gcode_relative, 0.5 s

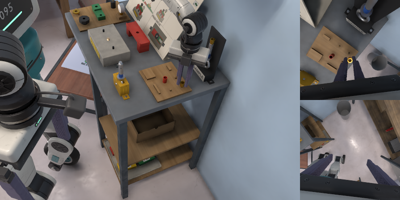R 377 -285 333, 0 0 -100, 0 -100 0, 128. L 572 268 56, 0 0 -100, 100 -8 0, 18. Base. Camera 599 -476 831, -12 62 -77, 96 26 6

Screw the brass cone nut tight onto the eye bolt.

T2 G91 G1 X-81.0 Y-21.2 Z60.2 A0.1 B-0.1 C0.5 S13.0
